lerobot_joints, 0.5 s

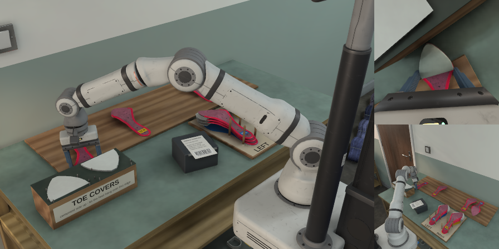R joints -37 54 62 -3 67 67, 608 405 27, -2 -8 -100, 48 88 -8, 81. Torso joints 429. Base. Camera -419 921 833, 63 -59 -51, -68 -73 1
{"j1.pos": -37.4, "j2.pos": 54.4, "j3.pos": 62.1, "j4.pos": -3.1, "j5.pos": 67.1, "j6.pos": 67.3, "grip.pos": 74, "t1.pos": 429.4, "forward.pos": 0.0, "left.pos": 0.0, "turn_left.pos": 0.0}

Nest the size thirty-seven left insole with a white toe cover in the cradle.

{"j1.pos": -34.5, "j2.pos": 52.0, "j3.pos": 65.7, "j4.pos": -4.9, "j5.pos": 65.6, "j6.pos": 55.8, "grip.pos": 70, "t1.pos": 429.4, "forward.pos": 0.1, "left.pos": 0.0, "turn_left.pos": 0.0}
